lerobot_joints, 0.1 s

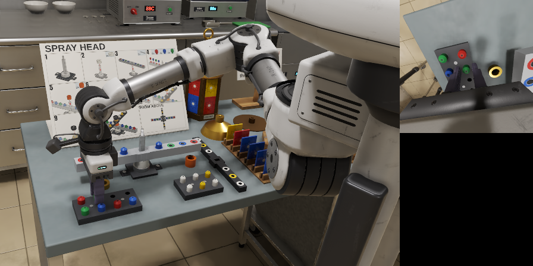R joints 45 103 -105 116 -84 71 1, 670 83 31, -1 1 -100, 93 -37 -1, 26. Torso joints 635. Base. Camera 45 507 590, 56 -69 -46, -75 -66 9
{"j1.pos": 44.8, "j2.pos": 102.9, "j3.pos": -104.8, "j4.pos": 116.2, "j5.pos": -84.1, "j6.pos": 71.1, "j7.pos": 0.6, "grip.pos": 24, "t1.pos": 634.5, "forward.pos": 0.0, "left.pos": 0.0, "turn_left.pos": 0.0}

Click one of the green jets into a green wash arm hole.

{"j1.pos": 44.8, "j2.pos": 102.9, "j3.pos": -104.8, "j4.pos": 116.2, "j5.pos": -84.1, "j6.pos": 71.1, "j7.pos": 0.6, "grip.pos": 3, "t1.pos": 634.5, "forward.pos": -0.2, "left.pos": 0.0, "turn_left.pos": 0.0}
